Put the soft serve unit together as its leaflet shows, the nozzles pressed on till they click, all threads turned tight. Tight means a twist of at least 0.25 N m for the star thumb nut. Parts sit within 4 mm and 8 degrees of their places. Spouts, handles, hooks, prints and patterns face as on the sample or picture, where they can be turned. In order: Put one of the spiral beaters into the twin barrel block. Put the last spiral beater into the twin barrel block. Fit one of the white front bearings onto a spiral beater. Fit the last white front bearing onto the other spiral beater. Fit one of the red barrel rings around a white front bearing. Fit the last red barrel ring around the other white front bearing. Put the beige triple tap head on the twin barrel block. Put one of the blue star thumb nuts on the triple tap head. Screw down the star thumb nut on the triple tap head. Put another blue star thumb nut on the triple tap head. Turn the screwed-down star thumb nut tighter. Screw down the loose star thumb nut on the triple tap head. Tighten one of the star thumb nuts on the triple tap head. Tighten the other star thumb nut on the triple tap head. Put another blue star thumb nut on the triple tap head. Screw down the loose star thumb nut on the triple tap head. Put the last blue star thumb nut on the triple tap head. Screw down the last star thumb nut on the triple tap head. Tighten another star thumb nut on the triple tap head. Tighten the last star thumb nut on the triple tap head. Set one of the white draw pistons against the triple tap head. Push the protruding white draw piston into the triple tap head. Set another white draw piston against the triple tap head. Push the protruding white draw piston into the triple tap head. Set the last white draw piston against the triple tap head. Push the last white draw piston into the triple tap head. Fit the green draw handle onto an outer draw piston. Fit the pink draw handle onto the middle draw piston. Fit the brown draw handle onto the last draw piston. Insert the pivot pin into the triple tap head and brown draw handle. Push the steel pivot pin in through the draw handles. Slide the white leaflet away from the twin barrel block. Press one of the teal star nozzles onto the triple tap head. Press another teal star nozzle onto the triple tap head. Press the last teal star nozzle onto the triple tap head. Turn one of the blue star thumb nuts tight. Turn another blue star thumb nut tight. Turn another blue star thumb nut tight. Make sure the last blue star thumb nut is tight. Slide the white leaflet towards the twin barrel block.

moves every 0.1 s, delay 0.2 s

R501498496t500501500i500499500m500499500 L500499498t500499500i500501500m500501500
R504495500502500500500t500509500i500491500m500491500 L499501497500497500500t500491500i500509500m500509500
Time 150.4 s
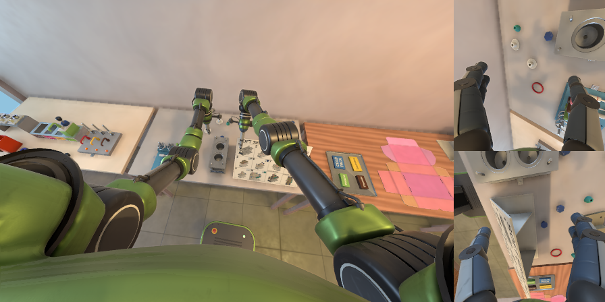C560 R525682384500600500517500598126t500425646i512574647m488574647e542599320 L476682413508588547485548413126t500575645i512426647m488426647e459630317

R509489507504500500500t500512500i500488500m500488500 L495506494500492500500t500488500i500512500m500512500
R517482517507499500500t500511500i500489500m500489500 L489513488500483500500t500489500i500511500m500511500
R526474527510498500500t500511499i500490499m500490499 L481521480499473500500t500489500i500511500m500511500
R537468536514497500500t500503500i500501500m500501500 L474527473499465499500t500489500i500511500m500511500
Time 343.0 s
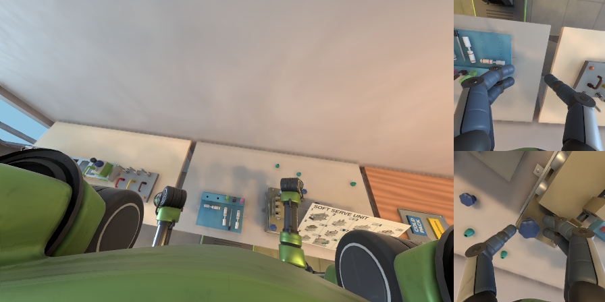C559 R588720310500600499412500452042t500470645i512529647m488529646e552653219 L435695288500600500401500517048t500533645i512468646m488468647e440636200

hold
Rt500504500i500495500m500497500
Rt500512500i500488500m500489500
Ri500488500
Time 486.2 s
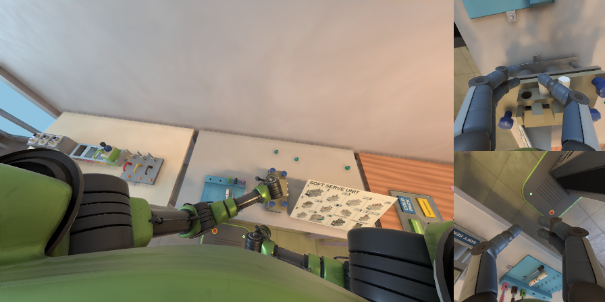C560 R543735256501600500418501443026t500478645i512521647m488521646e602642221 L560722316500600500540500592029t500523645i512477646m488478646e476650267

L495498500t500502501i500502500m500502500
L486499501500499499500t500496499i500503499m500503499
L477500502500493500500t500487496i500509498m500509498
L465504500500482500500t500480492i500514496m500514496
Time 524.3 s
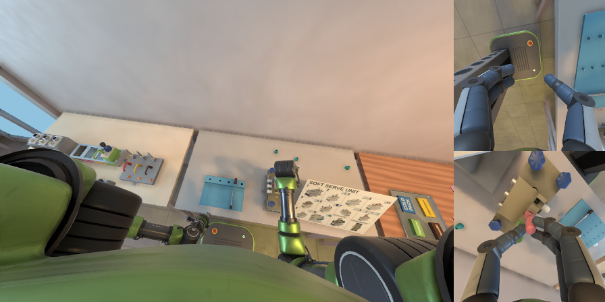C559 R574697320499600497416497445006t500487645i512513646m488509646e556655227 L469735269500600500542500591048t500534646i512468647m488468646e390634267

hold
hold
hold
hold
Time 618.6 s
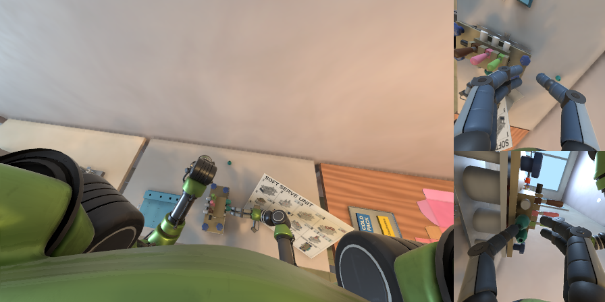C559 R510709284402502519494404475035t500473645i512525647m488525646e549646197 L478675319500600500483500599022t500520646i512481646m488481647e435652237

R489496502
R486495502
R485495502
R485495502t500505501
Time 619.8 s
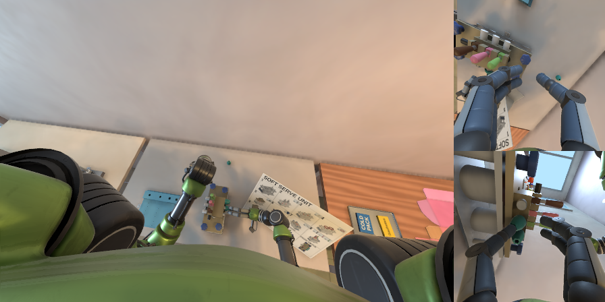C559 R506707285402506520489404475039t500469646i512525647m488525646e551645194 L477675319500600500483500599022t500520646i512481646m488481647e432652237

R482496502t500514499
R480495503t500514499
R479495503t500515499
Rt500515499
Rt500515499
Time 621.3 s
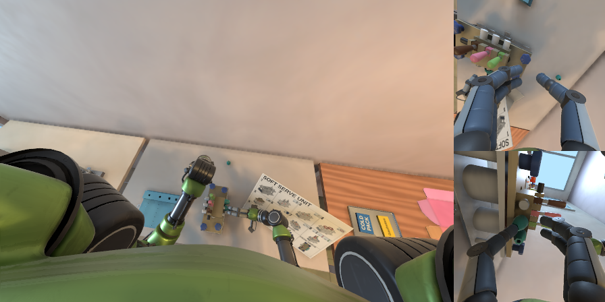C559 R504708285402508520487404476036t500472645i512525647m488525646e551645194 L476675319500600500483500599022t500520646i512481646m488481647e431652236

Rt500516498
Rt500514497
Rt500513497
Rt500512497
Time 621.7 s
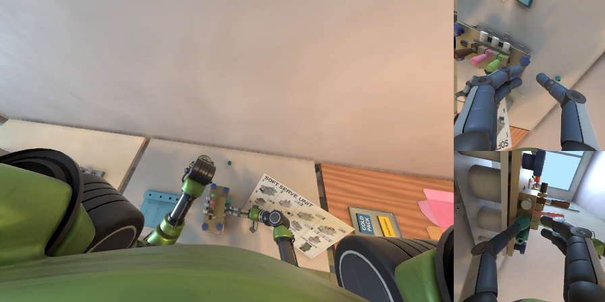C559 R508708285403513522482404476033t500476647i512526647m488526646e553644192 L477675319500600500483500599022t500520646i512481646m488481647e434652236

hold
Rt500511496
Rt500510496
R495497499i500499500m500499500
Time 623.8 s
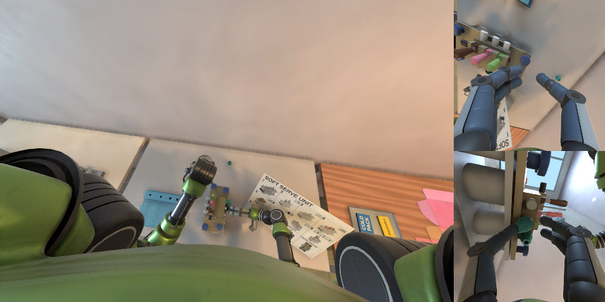C559 R507712286402497518498403474037t500471646i512525647m488525646e551648201 L478675319500600500483500599022t500520646i512481646m488481647e434652237

R500494498t500501500
R500493498
R500493497t500502500
R500493498t500503500
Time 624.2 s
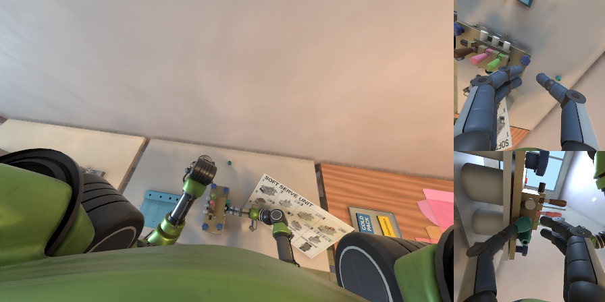C559 R508711286402497518498403474038t500470646i512525647m488525646e551648200 L478675319500600500483500599022t500520646i512481646m488481647e434652237

R499492498t500505499
R498492498t500506499
R497493498t500507499
R497494499t500509498
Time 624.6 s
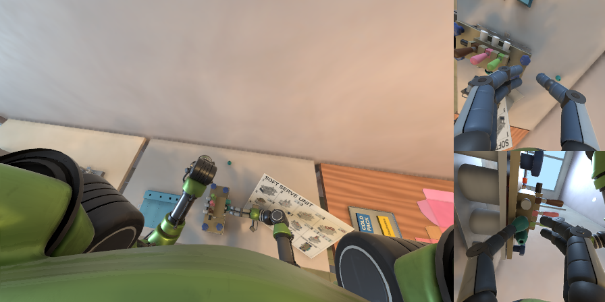C559 R508709285402498518498403474040t500468646i512525647m488525646e550647199 L478675319500600500483500599022t500520646i512481646m488481647e434652237

R497495499t500511498
Rt500512498
R496497499t500512498
Rt500513498
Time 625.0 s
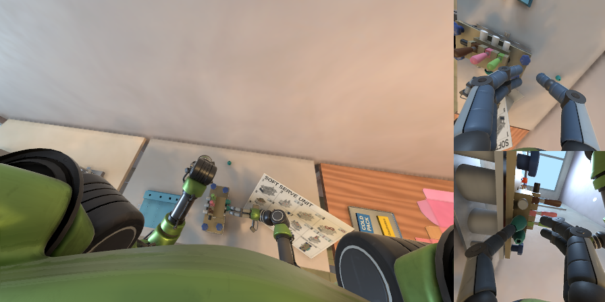C559 R508708285402498518497403474040t500468646i512525647m488525646e549647198 L478675319500600500483500599022t500520646i512481646m488481647e434652237

Rt500513498
Rt500514498
Rt500514497
Rt500514497
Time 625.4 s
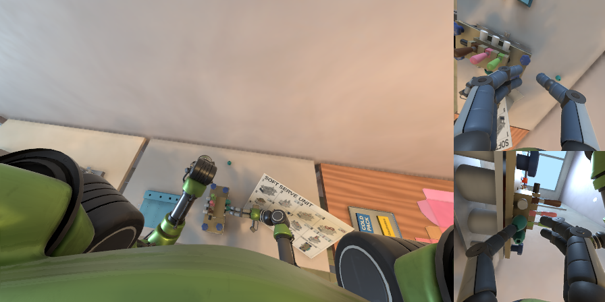C559 R508708284402499518497403474039t500470646i512525647m488525646e549646197 L478675319500600500483500599022t500520646i512481646m488481647e434652237

hold
hold
hold
hold
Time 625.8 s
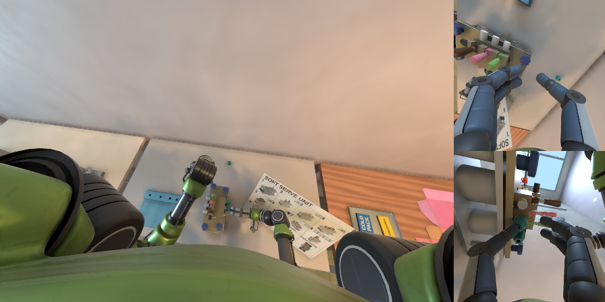C559 R508708284402499518497403474034t500474645i512525647m488525646e549646197 L478675319500600500483500599022t500520646i512481646m488481647e434652237

Rt500507499
hold
Rt500500501
R495498500t500498502
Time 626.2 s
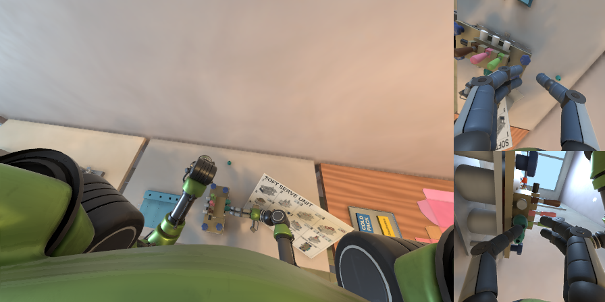C559 R508708285402498518497403474026t500482643i512525647m488525646e549646198 L478675319500600500483500599022t500520646i512481646m488481647e434652237

R493498500t500496502
R491498500t500495503
R489498501t500493503
R488498501t500492503
R488498501t500491503
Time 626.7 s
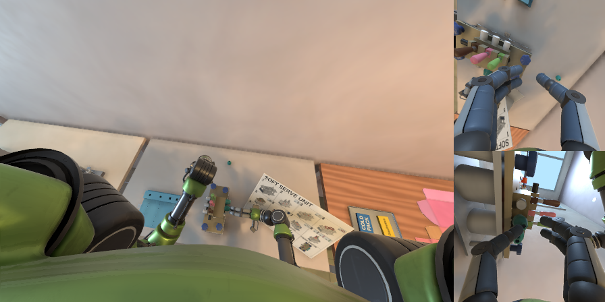C559 R508707285402498518497403474027t500481643i512525647m488525646e549646198 L478675319500600500483500599022t500520646i512481646m488481647e433652237

Rt500492503
Rt500493503
R492498500
Rt500495502
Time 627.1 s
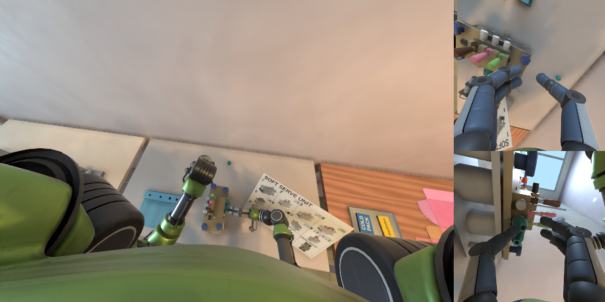C559 R506707285402498518497403474033t500476645i512525647m488525646e550646197 L477675319500600500483500599022t500520646i512481646m488481647e433652237

hold
R495499500
R497499500t500498501
R498501500
R500502500t500499500
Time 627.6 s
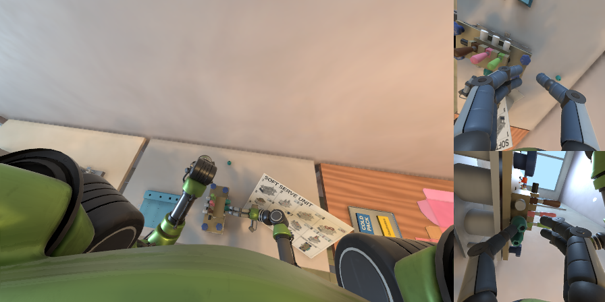C559 R506707285402498518497403474037t500471646i512525647m488525646e551646197 L478675319500600500483500599022t500520646i512481646m488481647e434652237

R500505501500499500500
R500507502t500501500
R500509502500499499500
R500510503500499499500t500503499
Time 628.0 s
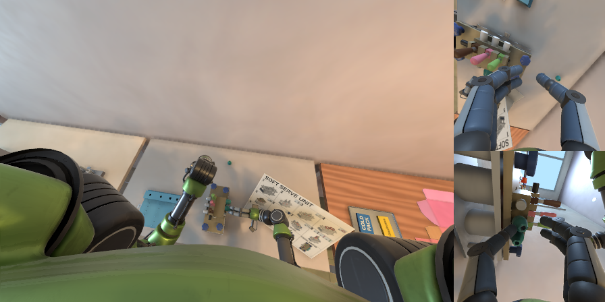C559 R507708285402498518497403474038t500470646i512525647m488525646e551647198 L478675319500600500483500599022t500520646i512481646m488481647e435652237

R499510503
R496509502500500499500
R494506502500500499500
R493503502
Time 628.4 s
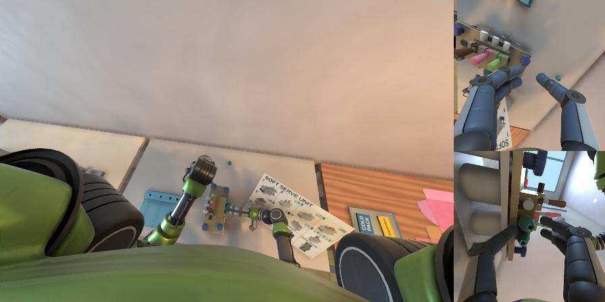C559 R507711286401499517497403474036t500473646i512525647m488525646e552648200 L478675319500600500483500599022t500520646i512481646m488481647e434652237

R493501501
hold
R497500500
hold
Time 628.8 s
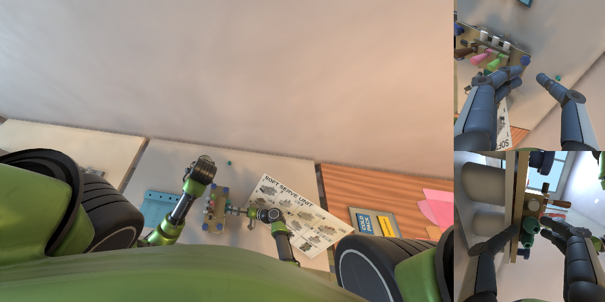C559 R505712287401499517496403474035t500473646i512525647m488525646e554648201 L478675319500600500483500599022t500520646i512481646m488481647e435652237

hold
hold
Rt500504500i500495500m500496500
Rt500512500i500488500m500488500
Rt500512500i500487500
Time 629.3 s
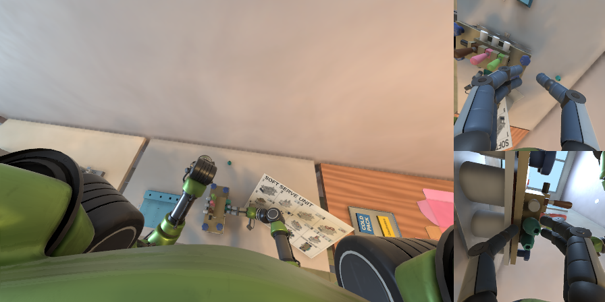C559 R504713287401499517496403474035t500473646i512525647m488525646e555648201 L478675319500600500483500599022t500520646i512481646m488481647e434652237

Rt500511500i500492500m500489500
Rt500502498i500496498m500498498
Rt500511493i500489494m500491495
Rt500520488i500482491m500484492
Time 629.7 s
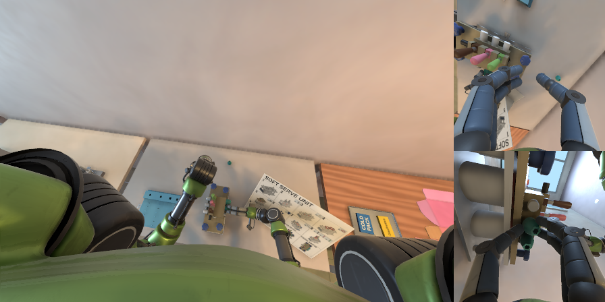C559 R504712287401499517496403474018t500483646i512518648m488518648e554648201 L478675319500600500483500599022t500520646i512481646m488481647e434652237

Rt500520489i500481491m500483492
Rt500521490i500479492m500481493
Rt500520491
hold
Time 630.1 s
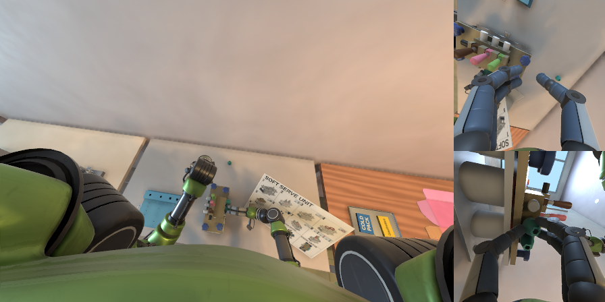C559 R504712287401499517496403474015t500486643i512517646m488517646e555648201 L478675319500600500483500599022t500520646i512481646m488481647e435652237

Rm500481492
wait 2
Rt500514494i500484494m500485495
R500501500t500510497i500488496m500489497
R500503500t500507498i500490497m500492497
R500504500t500505499i500492497m500493498
R499504500t500503499i500493497m500494498
R499504500500500499500t500502500i500493498m500494499
Rt500501500i500493498m500494498
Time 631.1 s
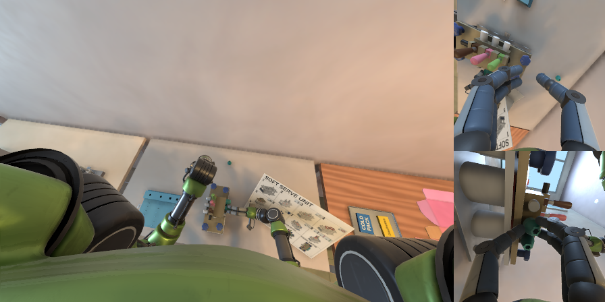C559 R504713287401499517497403474016t500485644i512518647m488518646e554648202 L478675319500600500483500599022t500520646i512481646m488481647e434652237

Rt500499500i500493498m500495498
Ri500493498
Rt500499500m500495499
Rt500501499i500494498
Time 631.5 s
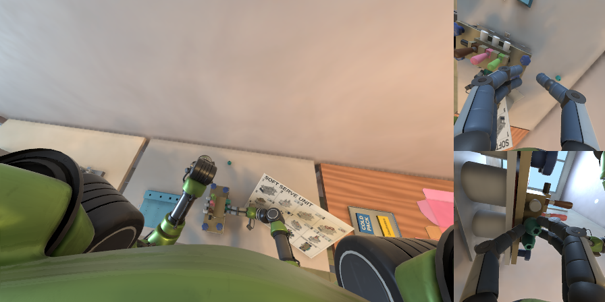C559 R504713287401499517496403474017t500485644i512519647m488520646e554648202 L478675319500600500483500599022t500520646i512481646m488481647e434652237

Rt500501500
hold
Rm500496499
R498502500i500494499
hold
R499502500t500499500i500495499
R500502500t500496501i500498499m500498500
R501501500t500493501i500501499m500501500
R503500499t500493501i500502499m500502500
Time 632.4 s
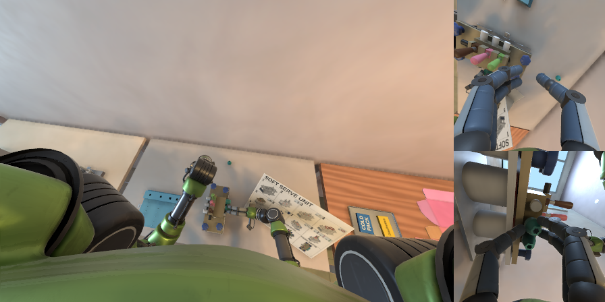C559 R504713287401499517496403474018t500485644i512520647m488520646e554648202 L478675319500600500483500599022t500520646i512481646m488481647e434652237

R503498499
R504497499
R503497499
hold
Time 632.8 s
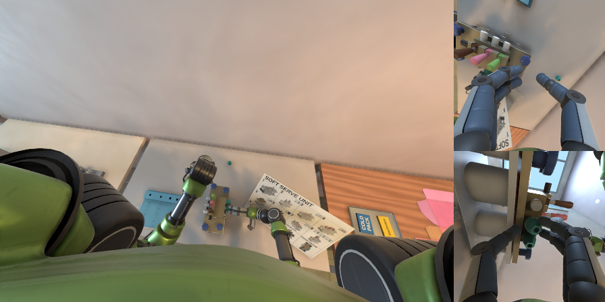C559 R506713287401500517496403474028t500478645i512523646m488522646e554648201 L478675319500600500483500599022t500520646i512481646m488481647e435652237

hold
hold
Rt500504500i500496500m500495500
hold
Rt500504500
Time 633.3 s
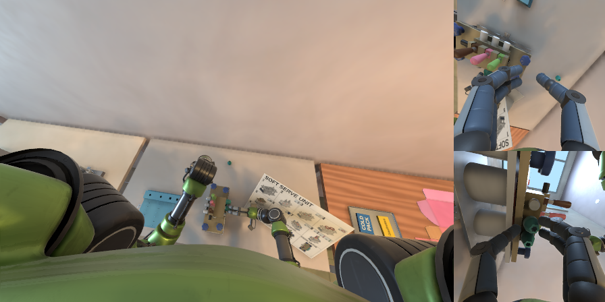C559 R506713286401500517496403474028t500477645i512522646m488522646e553648201 L478675319500600500483500599022t500520646i512481646m488481647e434652237

Rt500504500i500496500m500495500
Rt500504500i500501500m500495500
Rt500504500i500501500m500499500
Rt500504500m500501500
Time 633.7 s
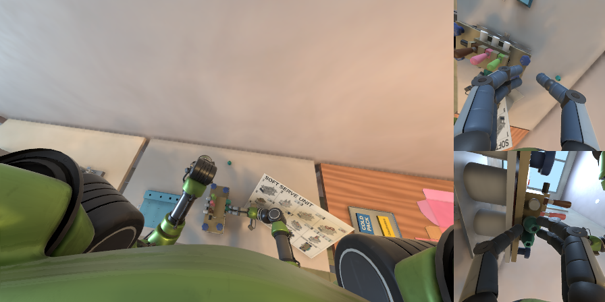C559 R506713286401500517496403474020t500482645i512519646m488518647e553648201 L478675319500600500483500599022t500520646i512481646m488481647e435652237

Rt500504500
Rt500504500
Rt500505500
Rt500504498i500496499m500494498
Rt500504498
Rt500505498i500495499m500493498
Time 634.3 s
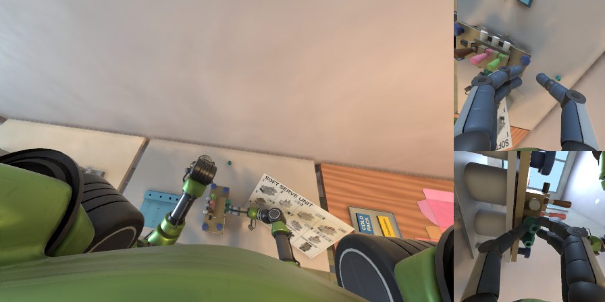C559 R506713286401500517496403474014t500488646i512520646m488518647e553648201 L478675319500600500483500599022t500520646i512481646m488481647e434652237

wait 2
R500501500
R500502500
R500503500
R500504500
Rt500505498i500495499m500493498
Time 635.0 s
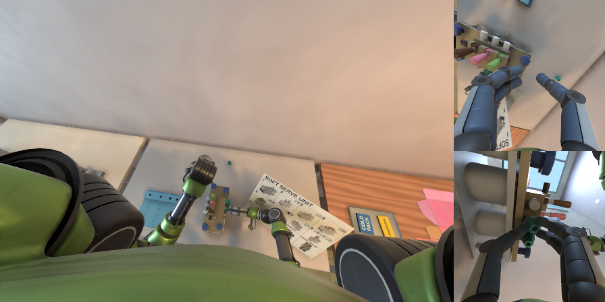C559 R506713287401500517496403474012t500489645i512519646m488517647e553648201 L478675319500600500483500599022t500520646i512481646m488481647e434652237

Rm500492498
Rt500505497i500493498m500491497
Rt500505497m500490497
Rt500506497i500491497m500489496
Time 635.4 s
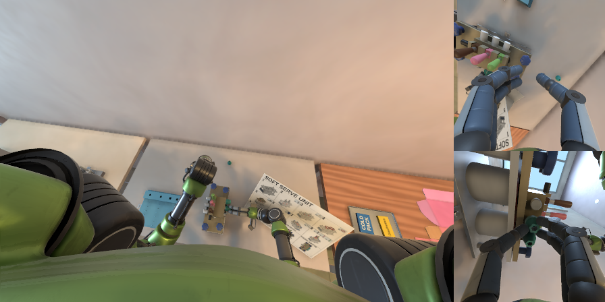C559 R506714287401500517496403474011t500491645i512519647m488518647e553648202 L478675319500600500483500599022t500520646i512481646m488481647e434652237

Rm500488496
Rt500506498i500490497
Rt500507497i500489496m500487495
Rm500486495
Rt500508496i500488496
R498502500t500509496i500487496m500485495
R497502500t500510495i500487495m500484494
R495502501i500486495
R492501501t500511495i500485495m500483494
R491501501t500511495m500482494
R490501501t500512495i500484494m500481493
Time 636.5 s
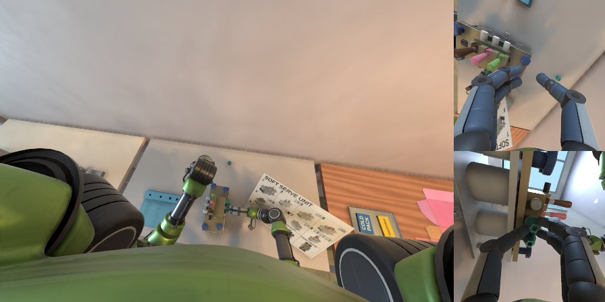C559 R506714287401499517497404474009t500492643i512519646m488517647e553649202 L478675319500600500483500599022t500520646i512481646m488481647e434652237

R489502501i500483494
R490502501t500515492i500484494m500482493
hold
Rt500516492i500482494m500481493
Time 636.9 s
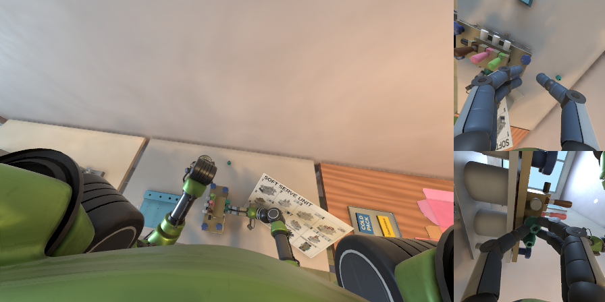C559 R504713287401499517497404474008t500493643i512519646m488517647e553649202 L477675319500600500483500599022t500520646i512481646m488481647e433652237

hold
Rt500517491i500481493m500479492
hold
R491502501t500518490i500479492m500478491
R491503501
hold
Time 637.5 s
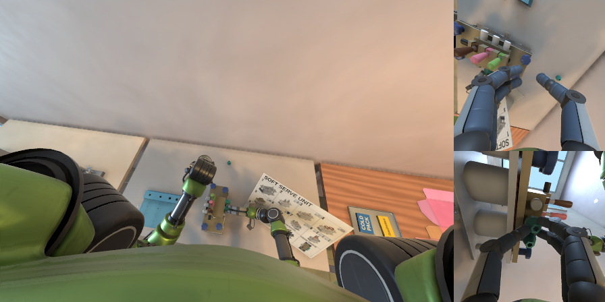C559 R504714287401499517497403474008t500493642i512520646m488518647e553649202 L477675319500600500483500599022t500520646i512481646m488481647e433652237

hold
R491503501
hold
hold
R493503501t500514493i500482494m500481493
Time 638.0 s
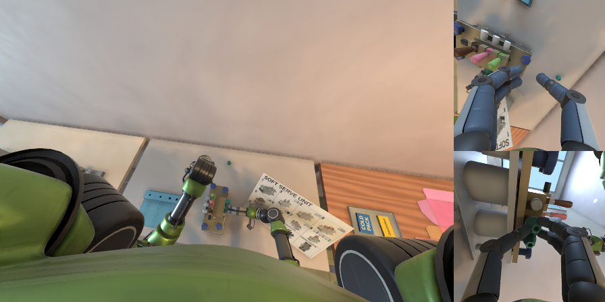C559 R504714287401498517497404474008t500494642i512520646m488519647e553649203 L477675320500600500483500599022t500520646i512481646m488481647e433652237

R495503501t500510496i500485496m500483495
R497503500t500508497i500487497m500486496
R498503500t500506498i500489497m500487496
R498502500t500504498i500490497m500488496
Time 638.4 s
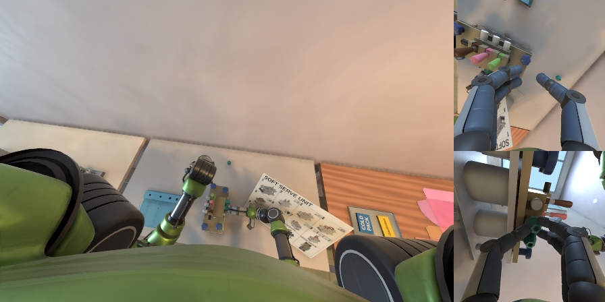C559 R504714287401498517497403474008t500494642i512520646m488519647e553649203 L477675319500600500483500599022t500520646i512481646m488481647e433652237

Rt500504499m500489497
Rt500503499i500491498
Ri500492498m500490497
hold
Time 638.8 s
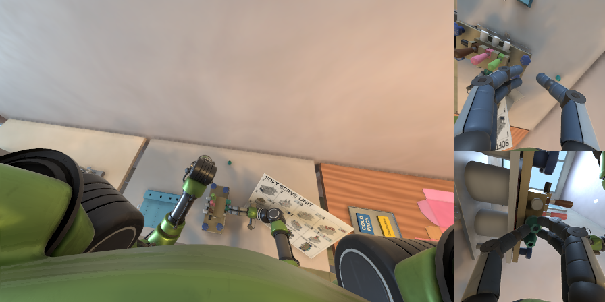C559 R506714287401499517497403474009t500493643i512520646m488519647e553649203 L478675319500600500483500599022t500520646i512481646m488481647e434652237

R497502500t500503499m500491498
R498502500t500501499i500494498m500492498
R499503500t500501500i500494499m500493498
R500503500t500501500i500495499
Rt500501500m500494498
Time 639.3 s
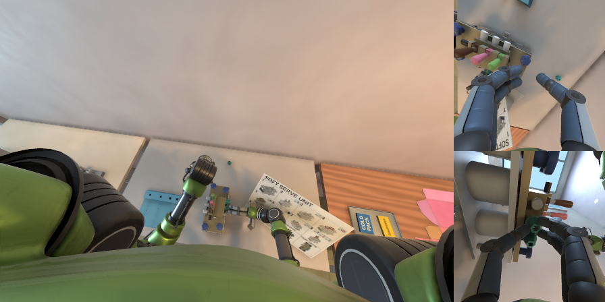C559 R506714287401499517497403474010t500493643i512521646m488519647e553649203 L478675319500600500483500599022t500520646i512481646m488481647e434652237

Rt500500499i500495499m500494499
Rt500499500
hold
Rt500499501
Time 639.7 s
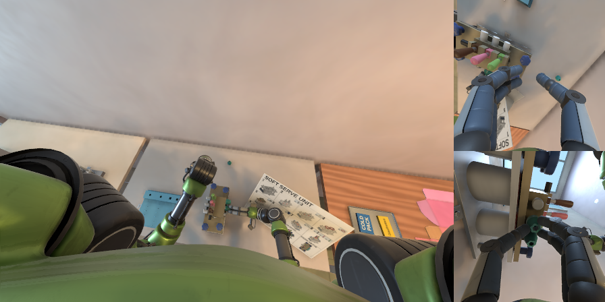C559 R506714287401499517496403474011t500492643i512521647m488520647e553649203 L478675319500600500483500599022t500520646i512481646m488481647e434652237

Ri500495499
R499502500
hold
R500503500
Ri500495499
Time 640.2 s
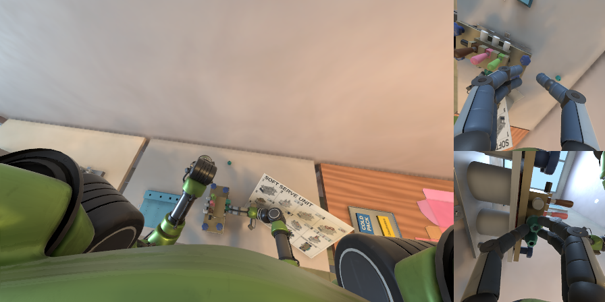C559 R506714287401499517496403474012t500491644i512521647m488520647e553649203 L478675319500600500483500599022t500520646i512481646m488481647e434652237

R499502500
R500500500500500500500
hold
R499500500
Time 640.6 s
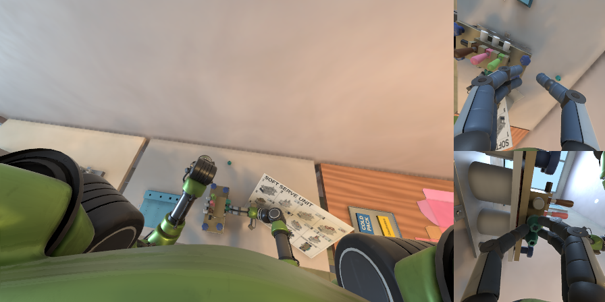C559 R506715287401499517496403474013t500491644i512522647m488520648e553649203 L478675319500600500483500599022t500520646i512481646m488481647e434652237

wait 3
Rt500505498i500492498m500490497
R498501500t500514493i500485495m500483494
R496501500t500521487i500478491m500477490
R495501501t500520488
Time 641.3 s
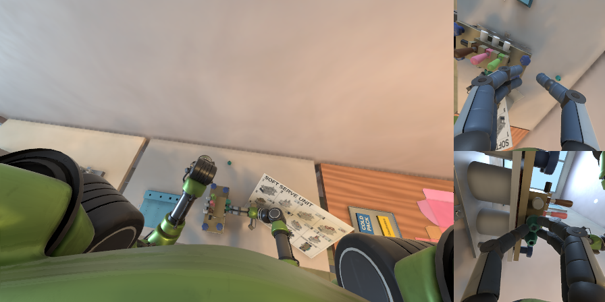C559 R507714287401499517497404474010t500492644i512520647m488518647e552649203 L478675319500600500483500599022t500520646i512481646m488481647e434652237

R494502501t500518489
Rt500515492i500477491m500476490
hold
hold
